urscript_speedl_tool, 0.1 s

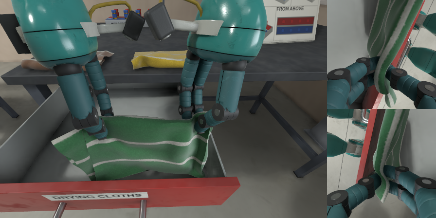R 52 149 138, -10 97 -23, -32 19 93, 0, tips 0 -7 145, 12 8 148, -12 10 145. L -90 148 129, 8 98 -19, 33 -21 -92, 0, tips 0 9 145, 12 -5 147, -12 -7 145. Base. Head 0 42. Camera 1040, 0 67 74, 100 0 0

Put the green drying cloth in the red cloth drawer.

speedl(in_tool([-0.014, 0.036, 0.027, -0.08, -0.02, -0.01]), a=5) # right
rq_move(255) # right
set_thumb([0.000, 0.000, 0.000]) # right
set_index([0.000, 0.000, 0.000]) # right
set_middle([0.000, 0.000, 0.000]) # right
speedl(in_tool([0.011, -0.037, 0.034, 0.08, 0.03, 0.01]), a=5) # left
rq_move(255) # left
set_thumb([0.000, 0.000, 0.000]) # left
set_index([0.000, 0.000, 0.000]) # left
set_middle([0.000, 0.000, 0.000]) # left
set_base([0.000, 0.000, 0.00])
set_head([0.00, 0.00])
